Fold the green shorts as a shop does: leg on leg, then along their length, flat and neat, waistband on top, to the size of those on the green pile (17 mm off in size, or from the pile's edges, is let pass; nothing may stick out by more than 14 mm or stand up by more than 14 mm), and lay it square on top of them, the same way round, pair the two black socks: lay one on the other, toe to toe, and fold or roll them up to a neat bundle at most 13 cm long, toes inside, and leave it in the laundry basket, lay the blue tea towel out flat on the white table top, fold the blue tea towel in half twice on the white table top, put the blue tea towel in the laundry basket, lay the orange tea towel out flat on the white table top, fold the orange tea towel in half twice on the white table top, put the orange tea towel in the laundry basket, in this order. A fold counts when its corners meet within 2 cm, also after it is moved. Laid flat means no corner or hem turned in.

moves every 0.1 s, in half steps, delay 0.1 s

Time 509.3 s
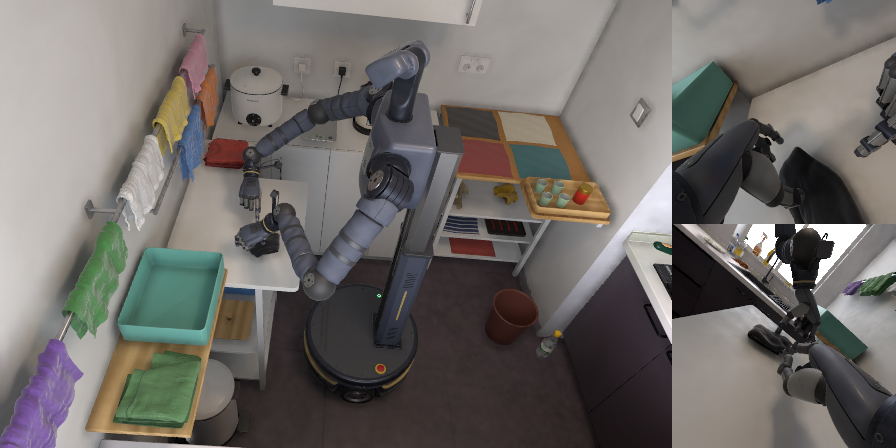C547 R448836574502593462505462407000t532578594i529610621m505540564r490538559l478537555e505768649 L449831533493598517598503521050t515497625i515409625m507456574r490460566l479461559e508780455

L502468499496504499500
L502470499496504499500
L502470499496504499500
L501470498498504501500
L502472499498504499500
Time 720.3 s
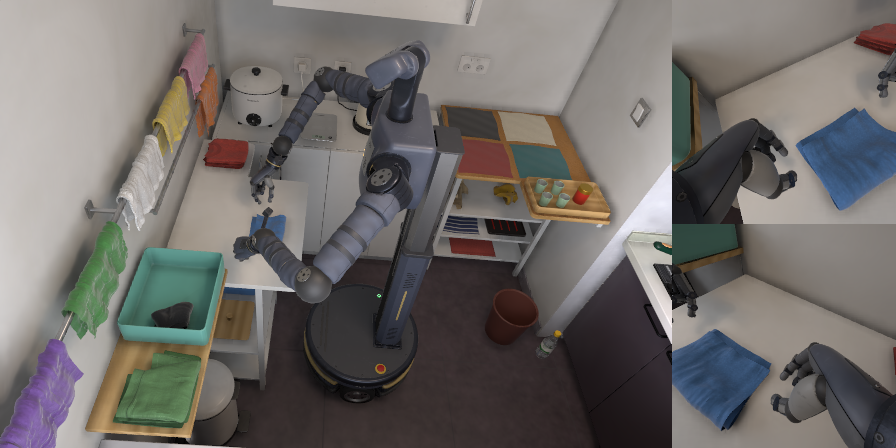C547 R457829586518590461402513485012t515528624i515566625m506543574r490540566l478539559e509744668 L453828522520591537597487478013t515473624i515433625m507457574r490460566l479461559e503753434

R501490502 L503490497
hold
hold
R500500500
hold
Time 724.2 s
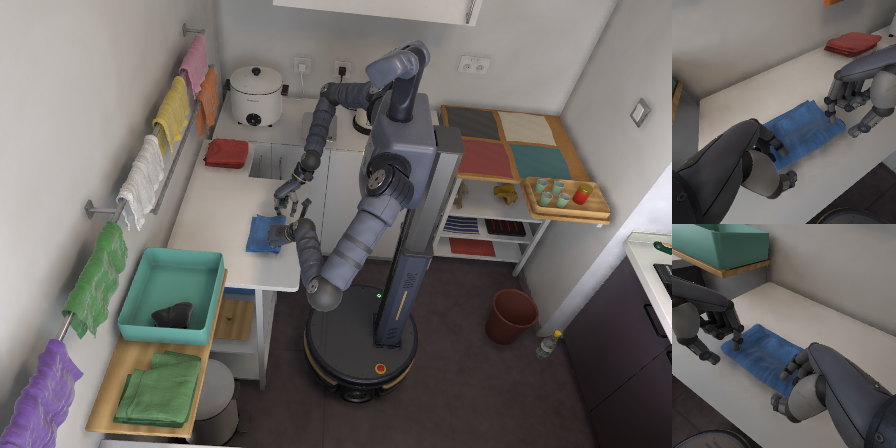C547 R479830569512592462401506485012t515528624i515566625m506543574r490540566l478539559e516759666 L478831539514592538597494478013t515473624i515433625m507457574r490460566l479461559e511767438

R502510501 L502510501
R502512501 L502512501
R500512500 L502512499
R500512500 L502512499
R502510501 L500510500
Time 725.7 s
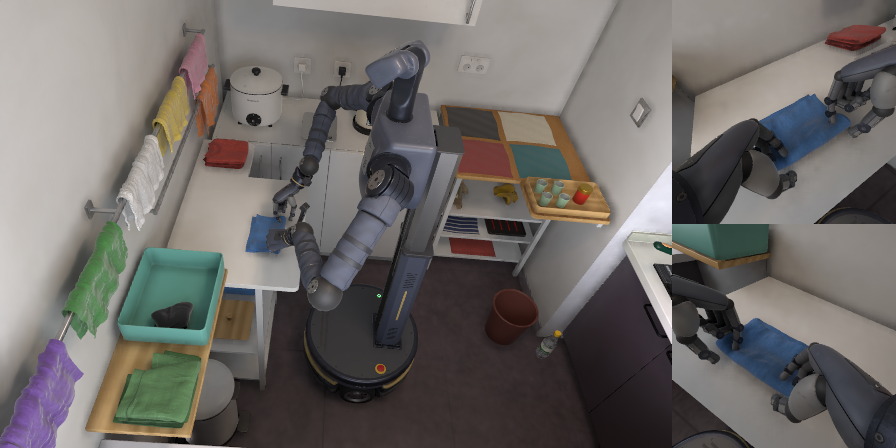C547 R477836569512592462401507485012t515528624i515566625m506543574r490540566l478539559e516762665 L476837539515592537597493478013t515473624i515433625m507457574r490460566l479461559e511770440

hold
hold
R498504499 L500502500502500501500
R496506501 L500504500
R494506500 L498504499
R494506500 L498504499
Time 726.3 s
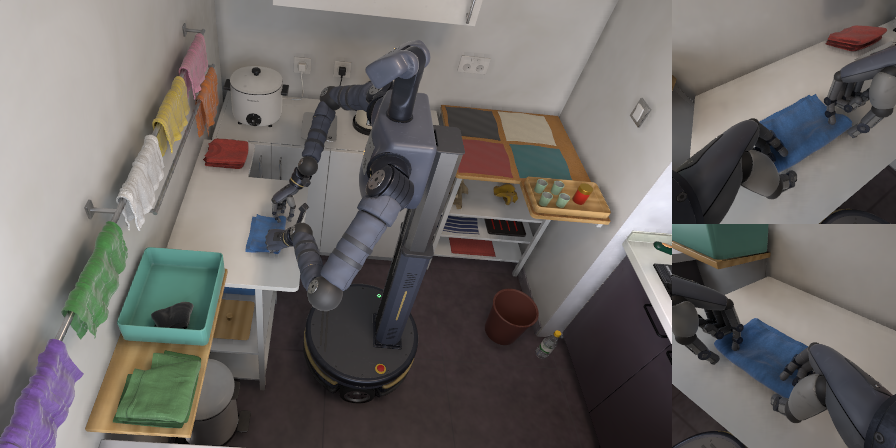C547 R477836569512592462401507485012t515528624i515566625m506543574r490540566l478539559e516762664 L476837539514592537597494478013t515473624i515433625m507457574r490460566l479461559e511770440

R492504500
R491502502 L500502500
hold
hold
R500500500
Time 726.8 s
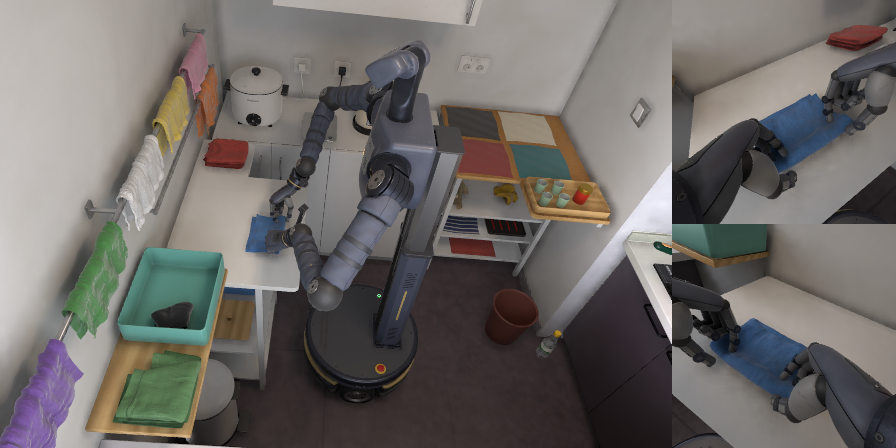C547 R475837569512592462401507485012t515528624i515566625m506543574r490540566l478539559e515762663 L476838539514592538597494478013t515473624i515433625m507457574r490460566l479461559e511770440

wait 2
R502496501
R502492501
R504486501498498499500
R505484504e496486507
R507484504
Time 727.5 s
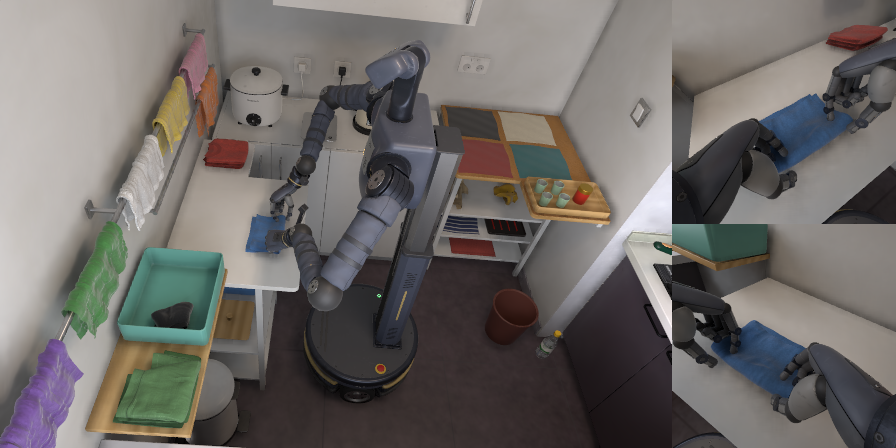C547 R475835569512591461401507484012t515528624i515566625m506543574r490540566l478539559e515761664 L476838539514592538597494478013t515473624i515433625m507457574r490460566l479461559e512770440

R509486505 L500500500
R512488508
R516488511
R518490511
R516494511
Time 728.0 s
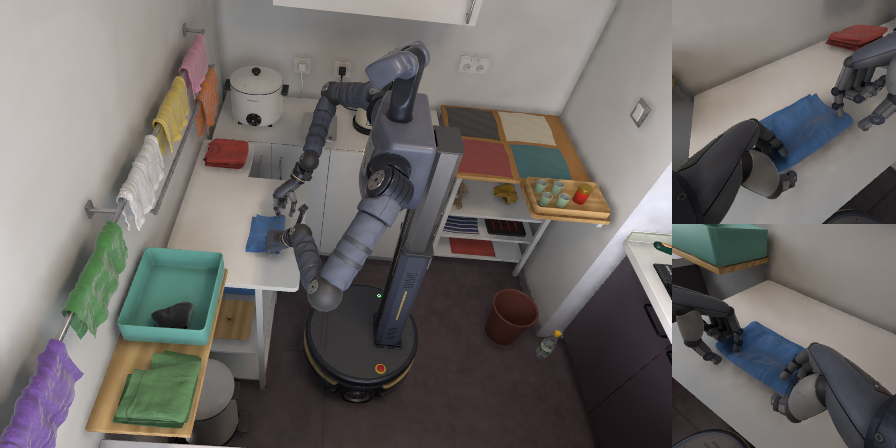C547 R478832571512591461401507484012t515528624i515566625m506543574r490540566l478539559e517758667 L476838539514592538597494478013t515473624i515433625m507457574r490460566l479461559e511770440

R512502508
R512510503
R506514502
R498516501
R492516500
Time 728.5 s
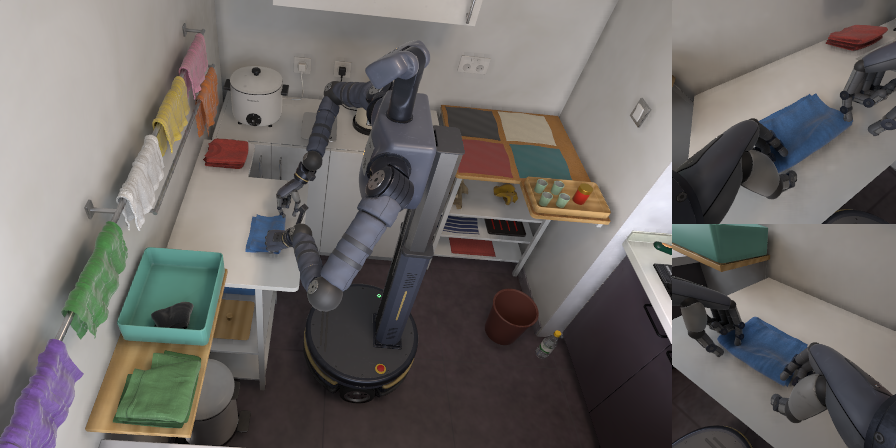C547 R481833573512591461401507484012t515528624i515566625m506543574r490540566l478539559e519759669 L476838539514592538597494478013t515473624i515433625m507457574r490460566l479461559e511770440

R487516501
R485514500
R487514501
R494512500
R496510499
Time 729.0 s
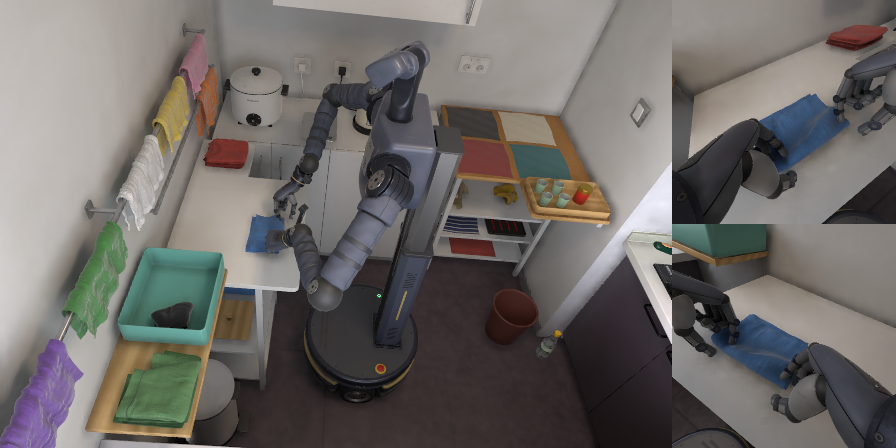C547 R478837573513591461402507484012t515528624i515566625m506543574r490540566l478539559e518760667 L476838539514592538597494478013t515473624i515433625m507457574r490460566l479461559e511770440

R498504499
hold
hold
R498498501501502496500
R494498500500502492500
R487496501500500485500
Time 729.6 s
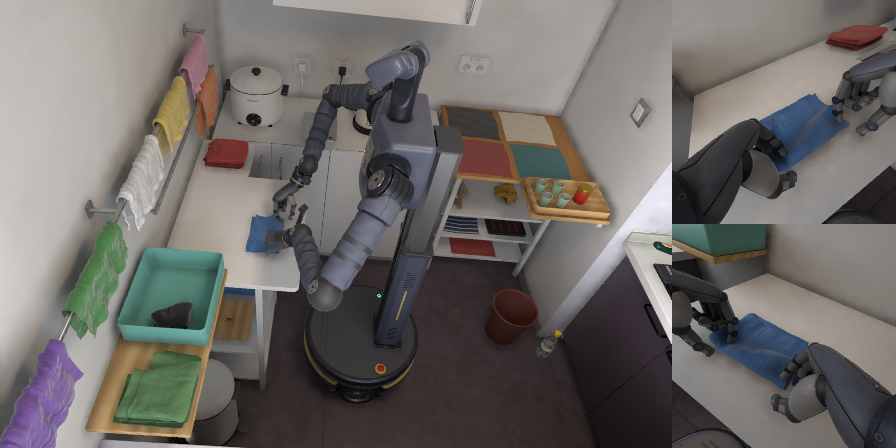C547 R477838573513591461401508485012t515528624i515566625m506543574r490540566l478539559e518761666 L476838539514592538597494478013t515473624i515433625m507457574r490460566l479461559e511770440

R483496502501500482500e461468491
R479496502501500480500
R475496501500500479500
R473496501499500481500
R471498500499500481500
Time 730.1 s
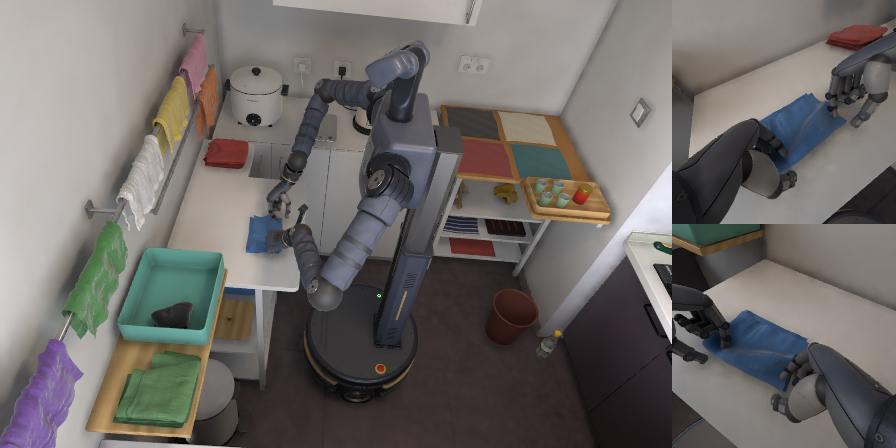C547 R473837573528588461404524485012t515528624i515566625m506543574r490540566l478539559e509754664 L476838539514592538597494478013t515473624i515433625m507457574r490460566l479461559e512770440

R473498501500500485500
R471498500501500490500
R472500503500500494500
R470500502499500496500
R473500501499500496500
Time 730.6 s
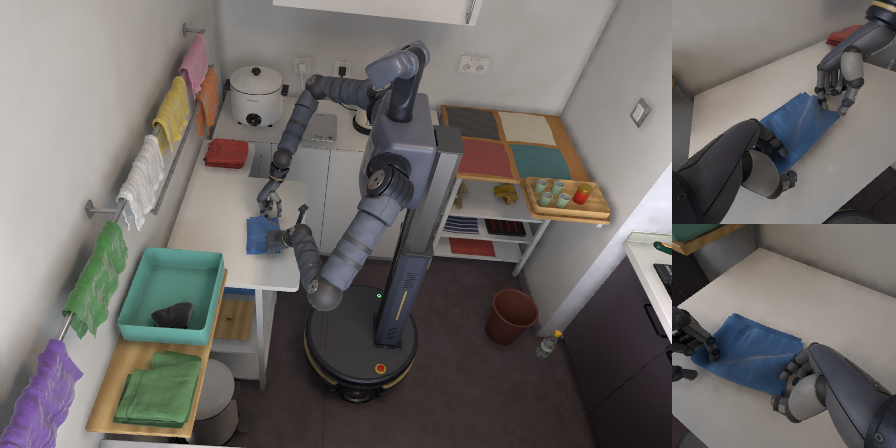C547 R466837574538584461407535485012t515528624i515566625m506543574r490540566l478539559e501748659 L476838539514592538597494478013t515473624i515433625m507457574r490460566l479461559e512770440

R471498500501500496500e478484483
R472498503501500496500
R475498501
R479500500499500496500t500502500i500498500
R481498501t500507499i500494499m500500497r500500498l501501498
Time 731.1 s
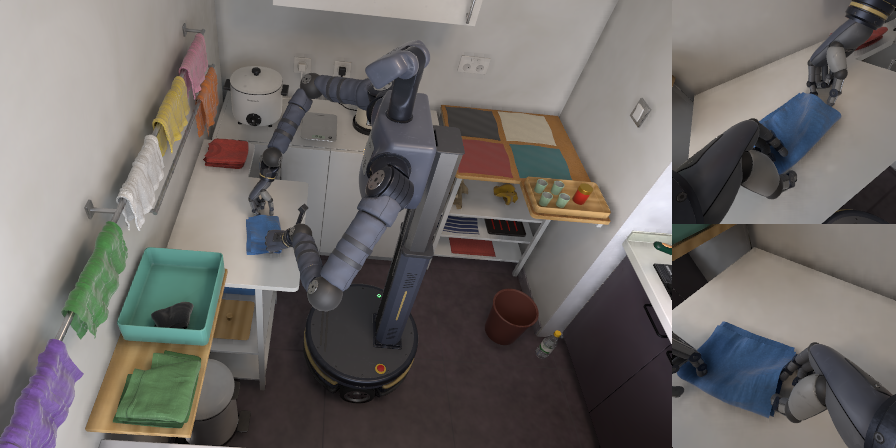C547 R459837574541582461409538485012t515528624i515566625m506543574r490540566l478539559e496745656 L476838539514592538597494478013t515473624i515433625m507457574r490460566l479461559e511770440

R482490503501500504500i501493498r500500497
R488482507501500511500i500495499m500500497l501500497
R494478507501500513500t500501500i500499500m500500497r500500497l500500498
R499478510501502513500t500493501i499507501m500500502r500500502l500500502
R503480513501502513500i499507501m500500502r500500502l500500502
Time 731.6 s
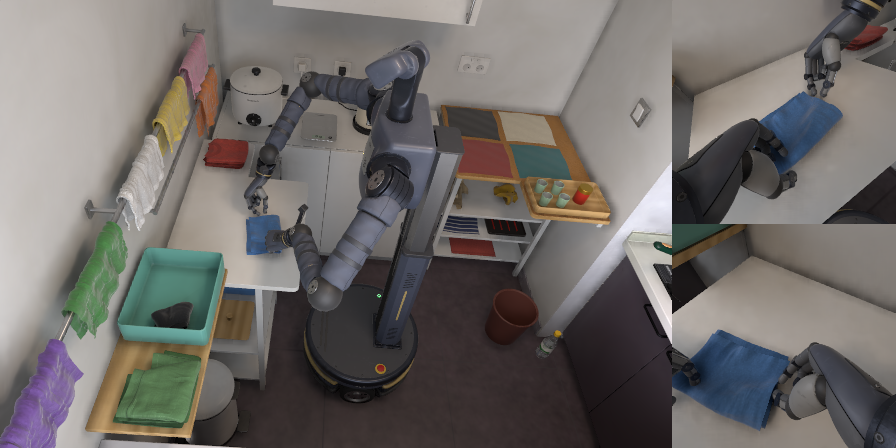C547 R455834575537584461407534485002t515534623i516560624m507543570r490540562l479539556e496743656 L476838539514592538597494478013t515473624i515433625m507457574r490460566l479461559e511770440

R504484516501500511500r500501503
R503486518499498510500m500500502r500500502l500500501e517492521
R505486520499500512500e519492522
R506488522501500513500e526496526
R508488523501500511500
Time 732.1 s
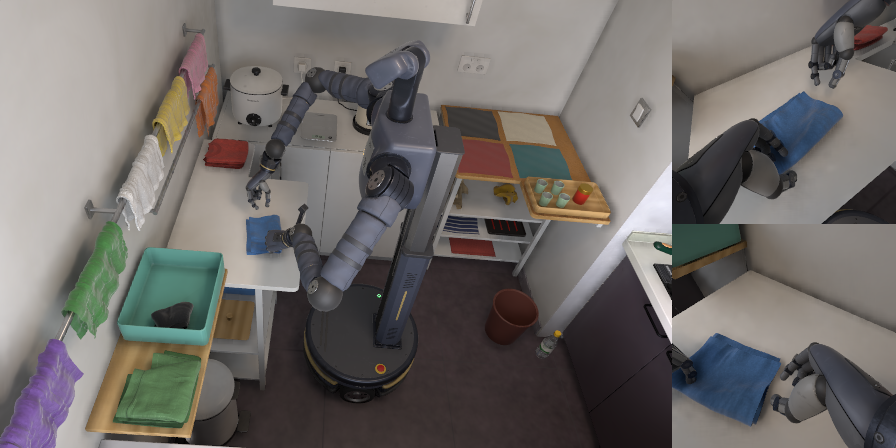C547 R455829579527588461404523485013t515527624i515567625m507543574r490540566l479539559e501742662 L476838539514592538597494478013t515473624i515433625m507457574r490460566l479461559e511770440

R507492521500500508500
R504496516500500506500
hold
R501500502
R500500500
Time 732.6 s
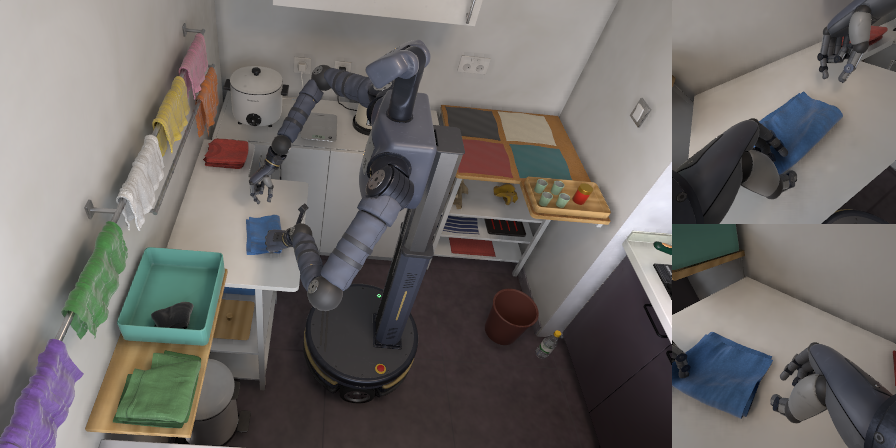C547 R456827584521590462402517485013t515527624i515567625m507543574r490540566l479539559e506742667 L476838539514592538597494478013t515473624i515433625m507457574r490460566l479461559e512770440

hold
Rt500495500i500505500 L500498500t500505500i500495500
Rt500487500i500513500 L500486500t500508500i500492500
Rt500479500i500521500 L501476498
R501500498501494502500t500475500i500525500 L501472496
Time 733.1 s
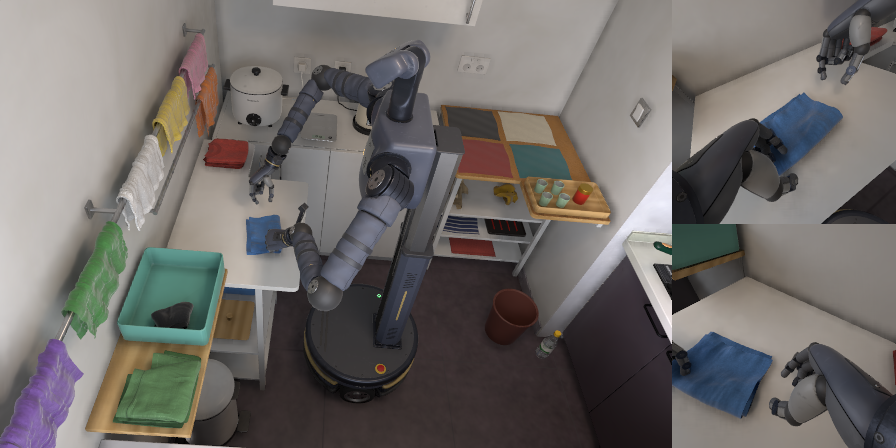C547 R456827584521590462403517485025t515519624i515576625m507543574r490540566l479539559e506742667 L476836539514592538597494478022t515479624i515428625m507457574r490460566l479461559e511770440

R501498498505488504500t500480500i500519500 L500478494501500502500
R499498496509482507500 L500484492501500504500
R498498491512478508500 L502490492
R499496489512474510500 L502492492501500504500
R499496489512474510500 L502492492501500504500
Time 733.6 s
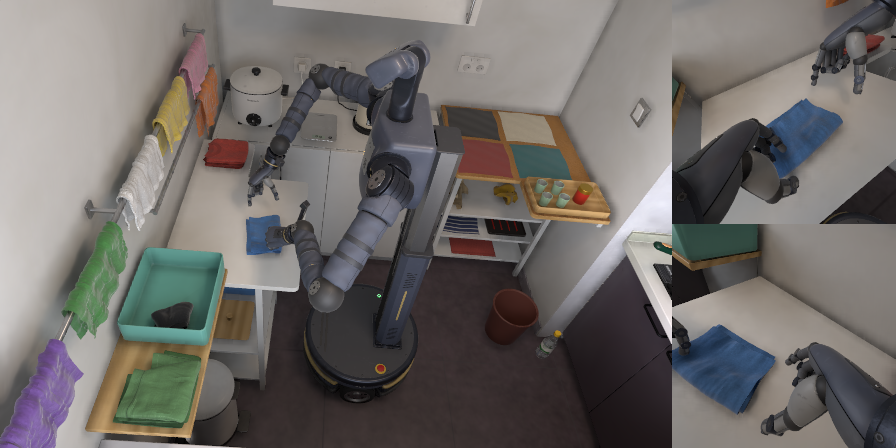C547 R456827583522593471405513472061t515495624i515599625m507543574r490540566l479539559e504740665 L476831537512592538597496478025t515481624i515426625m507457574r490460566l479461559e512767437

R498496485512474510500 L505494491501500504500
R498494483512474508500 L505494491500500506500
R499494481512474508500e471476477 L505494491
R497496482512476510500 L505496489499500504500e503492490
R497496481512476510500 L505498489499500504500
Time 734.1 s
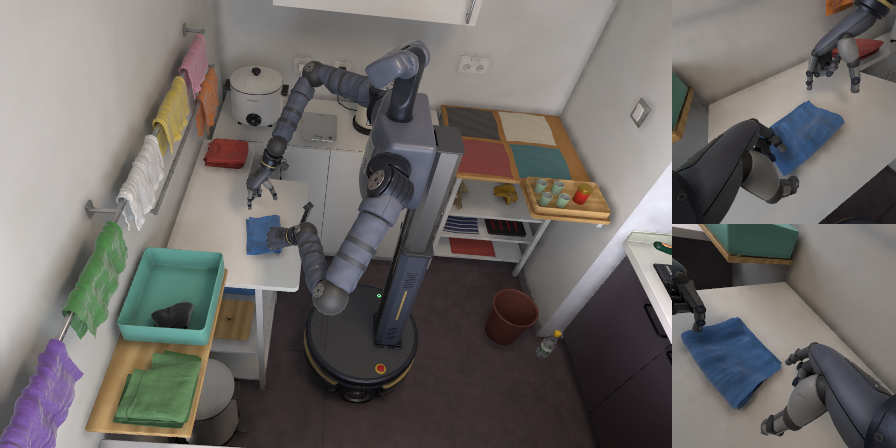C547 R455826579519597487413510451061t515495624i515599625m507543574r490540566l479539559e497735661 L477830535508592538598500478025t515481624i515425625m507457574r490460566l479461559e515767435

R499496481512476508500 L505498491500500506500
R500496479512474508500 L507498489
R500496479512474510500 L508498488501500504500
R500496479512474510500 L506498487501500504500
R500498479512474510500 L506500485500500506500
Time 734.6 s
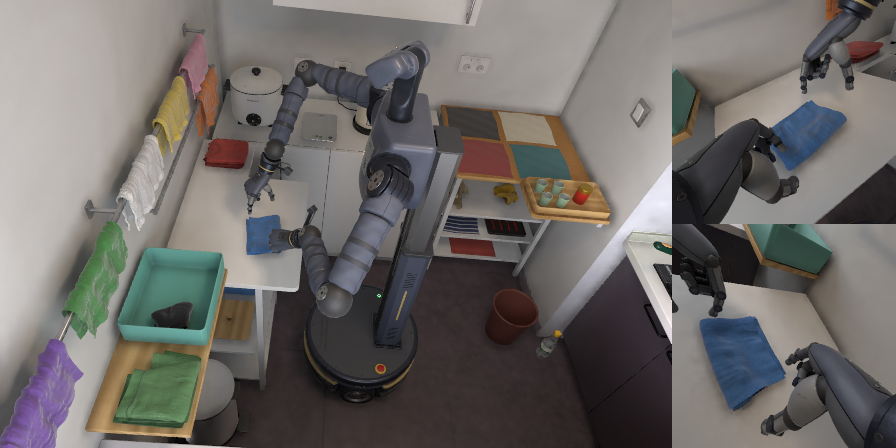C547 R455825575512599501426510433061t515495624i515599625m507543574r490540566l479539559e491731654 L478829532504592538597505478025t515481624i515425625m507457574r490460566l479461559e517765432

R500500479507474506500 L508500486497502510500
R500500479501474504500 L511500484496504513500
R500500479497472503500 L513500483495504517500
R502500478498470501500e484484475 L514500479493504519500
R501500475496470501500e486492475 L519500476493504519500
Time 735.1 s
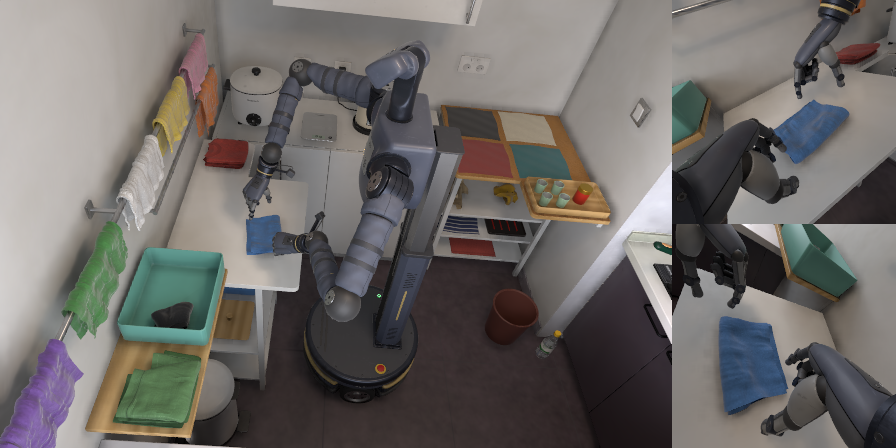C547 R454825569505600507445508417061t515495624i515599625m507543574r490540566l479539559e486727647 L480829527494593535596515475025t515481624i515425625m507457574r490460566l479461559e523765429

R501502473496472501500e486492475 L521502475495504519500
R501504473496472501500e487500473 L522504473495504519500
R499504473496470501500e491510481 L522504473493504517500
R497504472495470503500 L523504471493504519500
R502506471496470501500 L523508471493504519500
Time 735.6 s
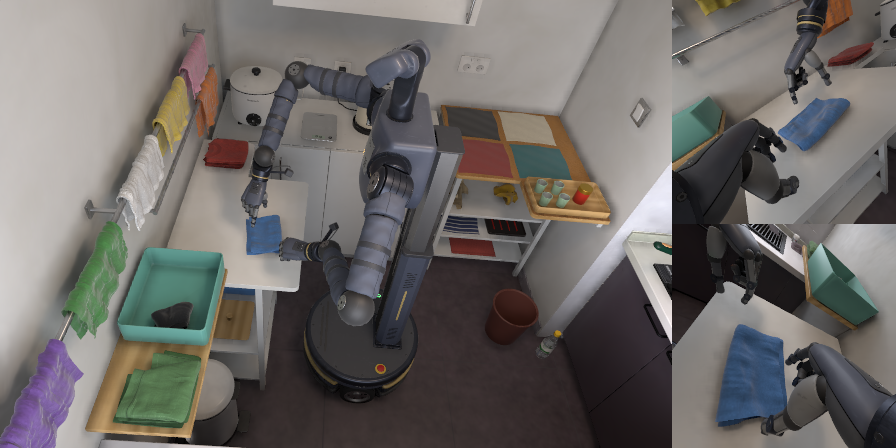C547 R454826562503600504469505405061t515495624i515599625m507543574r490540566l479539559e483726641 L485830520479593530591530470025t515481624i515425625m507457574r490460566l479461559e531762425

R501502473496470501500 L523504471493504519500
R501506475496470501500 L523506471493504519500
R499508475495470503500 L520506472495504517500
R501508475495470503500 L518508474495504517500
R500508477495472503500 L517508476493506519500
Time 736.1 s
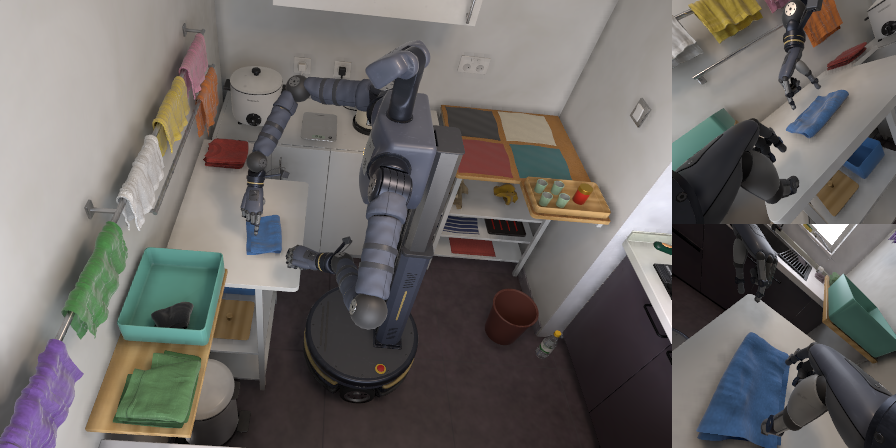C547 R454828555501600501496501400061t515495624i515599625m507543574r490540566l479539559e484739639 L490831512465590525583543465025t515481624i515425625m507457574r490460566l479461559e539760421

R500510479496474501500 L515508477495506519500
R498518483498482501500 L512512478500502521500
R499524487 L509516482507500521500
R501524490500498500500e497512481 L508514488507500519500
R500520492 L505512491506500514500
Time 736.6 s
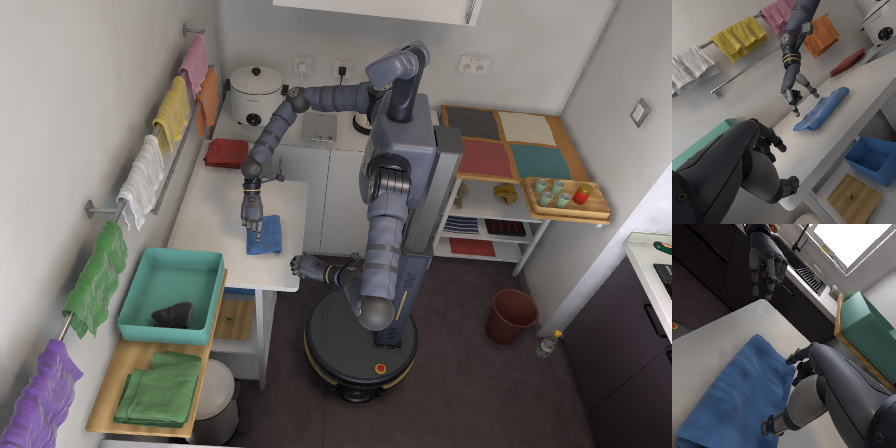C547 R454831550500600498512498401061t515495624i515599625m507543574r490540566l479539559e484747634 L493834507451583526574556462025t515481624i515425625m507457574r490460566l479461559e543760421

R499512498 L503508497504500507500
hold
hold
hold
R500506500
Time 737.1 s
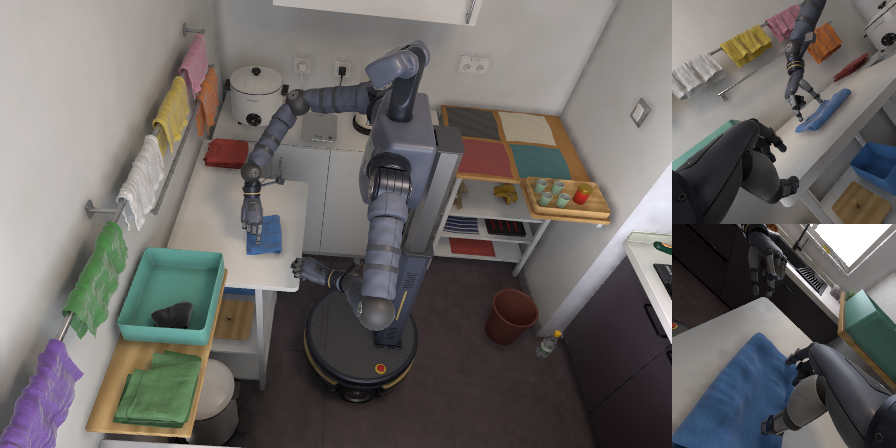C547 R454834549501600498512498401061t515495624i515599625m507543574r490540566l479539559e484749632 L494835506445579528570561464025t515481624i515425625m507457574r490460566l479461559e544762422

R500514500502500501500
R500518500
R500516500
R500516500501500502500
R500514500
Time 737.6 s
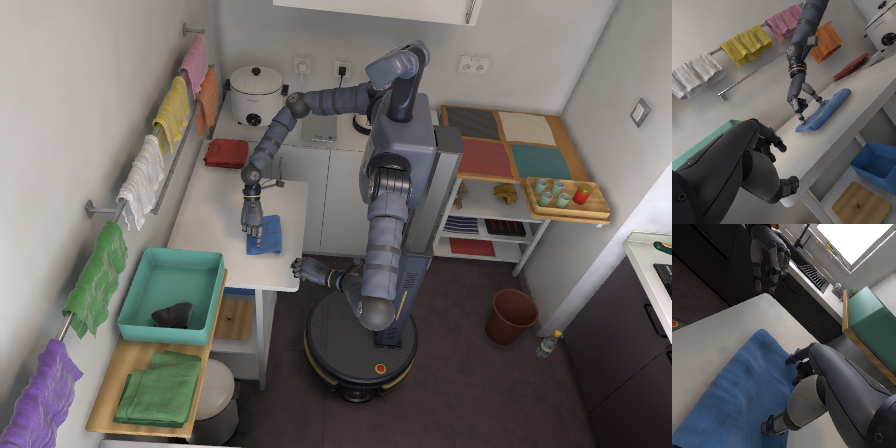C547 R454838549501600499512499401061t515495624i515599625m507543574r490540566l479539559e484751631 L494835506445579528570561464025t515481624i515425625m507457574r490460566l479461559e544762422

R502510501
hold
hold
R502502501500504500500
R502502501500510500500
R502500501500516500500
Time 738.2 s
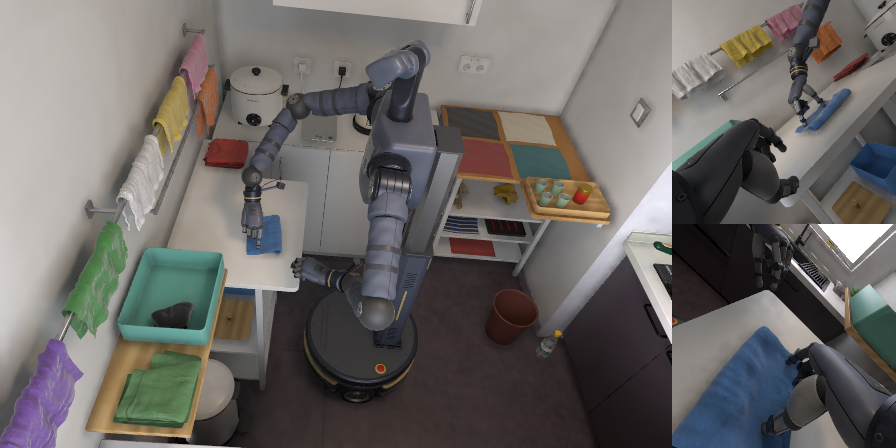C547 R454839549499600500511500401061t515495624i515599625m507543574r490540566l479539559e485751631 L494835506445579528570561464025t515481624i515425625m507457574r490460566l479461559e544762421

R504502501500522500500t501501500
R504502499498526499500i500499500e492474506
R504502499500528500500
R504502499500528500500
R506502500500526500500e483458485
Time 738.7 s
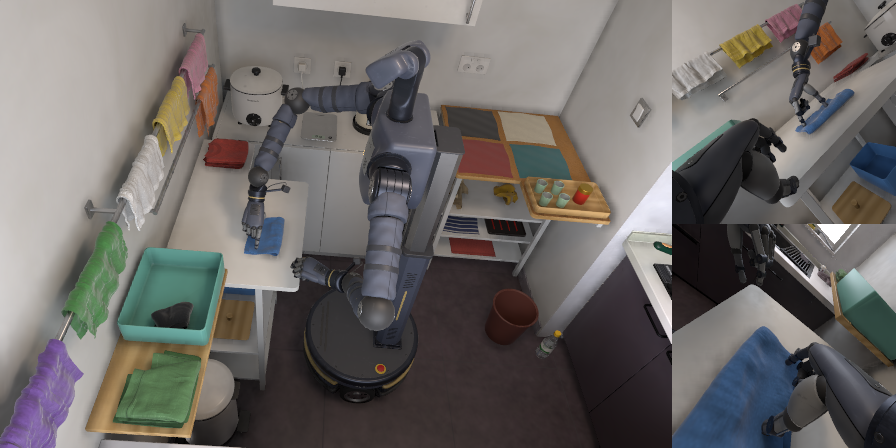C547 R455839549499600500491500400061t514495624i515598625m507543574r490540566l479539559e483746631 L494835506445579528570561464025t515481624i515425625m507457574r490460566l479461559e544762421

R506502500500524500500e484462481
R508502500501524498500t502501501e493482494
R511500499499524498500
R509502498500526500500
R506502502500528500500
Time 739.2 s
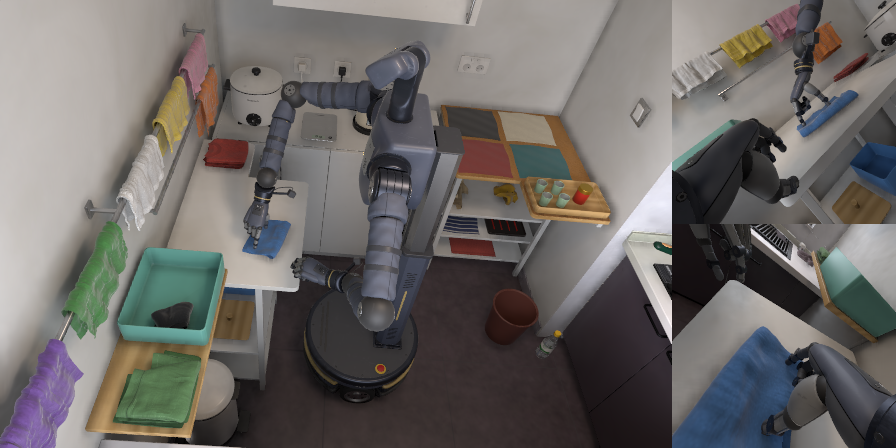C547 R457839548500600500469500405061t515495625i515598625m507543574r490540566l479539559e481741631 L494835506445579528570561464025t515481624i515425625m507457574r490460566l479461559e544762421

R504502501500528500500
R504502499499528502500t502501500i500500501
R506502500499528502500
R508502500500528500500
R508502502500528500500t501501500
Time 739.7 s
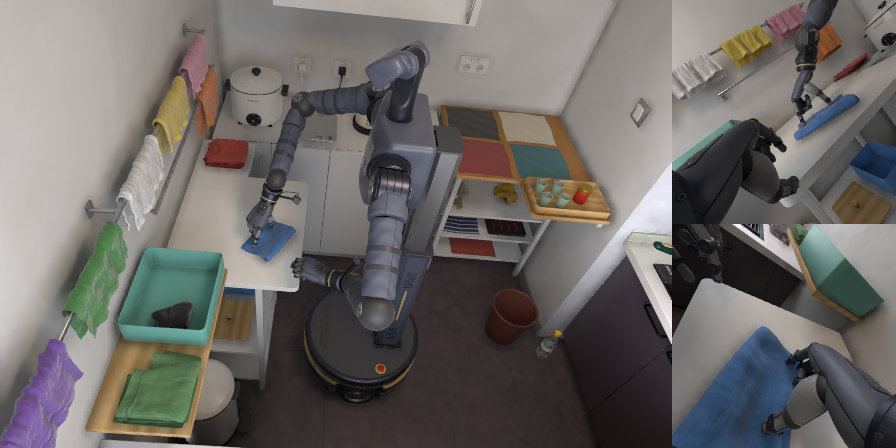C547 R459839548500600499447499415060t515496625i515599626m507543574r490540566l479539559e490756639 L494835506445579528570561464025t515481624i515425625m507457574r490460566l479461559e544762421

R508502500502528501500t500506501i500494501m500500499r500500499
R508502500502528501500t500512502i500488502m500500497r500500497l500500497
R508502500500528500500t500515502i500485502l501500497
R510504501500528500500t501510501i501490501m500500497r500500497
R512504501500528500500t501504500i500497500m500500497r500500497l501501498
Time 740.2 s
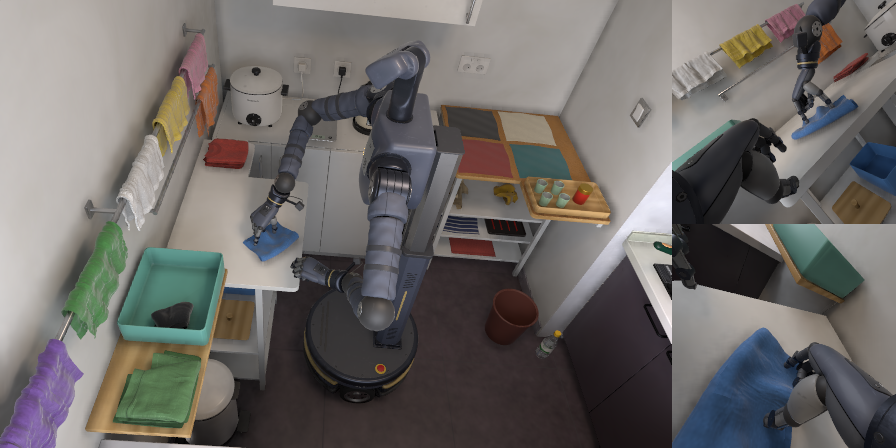C547 R461839548500600499427499431047t514504626i515590627m507543572r490540564l479539557e496765640 L494835506445579528570561464025t515481624i515425625m507457574r490460566l479461559e544762421

R513504499500528500500t502499500i500502500m500500497l501500498
R513506499502528501500t502495499i500505499m500500497r500500497l500500498e516524488
R513506499502528501500t501494499i500505499m500500497l500500498
R515506500502528501500t501494499i500505499m500501498r500501499l500501499
R515504500501528498500i500503499m500501501l500501501
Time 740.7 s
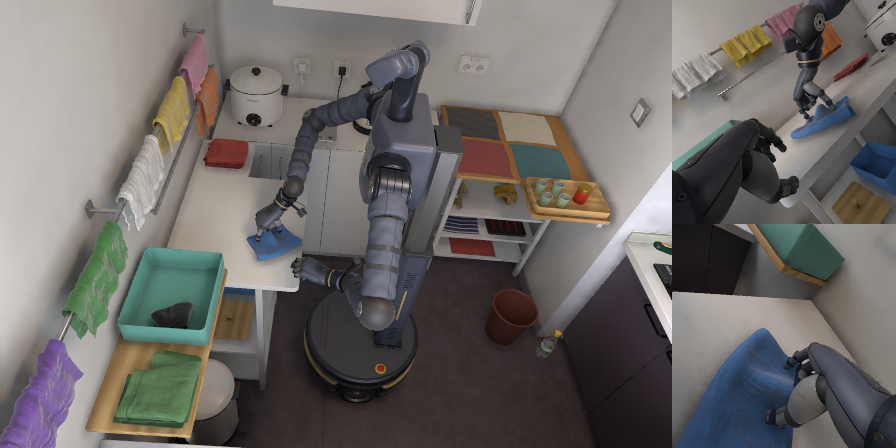C547 R464839548499600500413499451047t514505625i515591627m507543567r490540560l479540554e501772638 L494835506445579528570561464025t515481624i515425625m507457574r490460566l479461559e544762421

R516504500501528498500i500502499m500500502r499501502l500500502
R519504499500528500500t501498500m500500503l500499502
R521502500502528501500m500500503r500500503l500499502
R523502500502528501500m500500503l501499502
R523502498502528501500r500500502e512522478
